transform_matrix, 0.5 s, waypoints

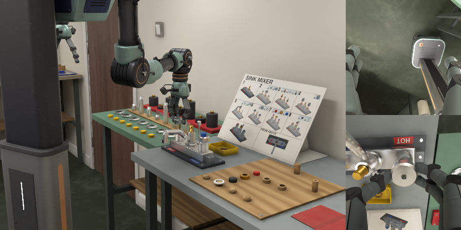R 419 -211 122, 0 0 -100, 45 89 0, 33, tips 0 -26 145, 12 25 146, -12 25 146. L 411 362 322, 0 0 -100, 0 -100 0, 126, tips 0 75 145, 12 -74 147, -12 -74 147. Base. Camera -973 -981 531, 84 48 -24, 50 -87 0
right matrix: -0.891 0.454 -0.003 0.419 0.454 0.891 0.000 -0.211 0.003 -0.001 -1.000 0.122; gripper: 0.033; thumb: 0.000 -0.026 0.145; index: 0.012 0.025 0.146; middle: -0.012 0.025 0.146
left matrix: 1.000 0.000 -0.003 0.411 0.000 -1.000 0.000 0.362 -0.003 0.000 -1.000 0.322; gripper: 0.126; thumb: 0.000 0.075 0.145; index: 0.012 -0.074 0.147; middle: -0.012 -0.074 0.147
base: 0.000 0.000 0.000

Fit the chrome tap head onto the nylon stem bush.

right matrix: -0.891 0.454 -0.003 0.421 0.454 0.891 0.001 -0.212 0.003 0.000 -1.000 0.117; gripper: 0.018; thumb: 0.000 -0.016 0.142; index: 0.012 0.017 0.144; middle: -0.012 0.018 0.144
left matrix: 1.000 0.000 -0.002 0.411 0.000 -1.000 0.000 0.362 -0.002 0.000 -1.000 0.322
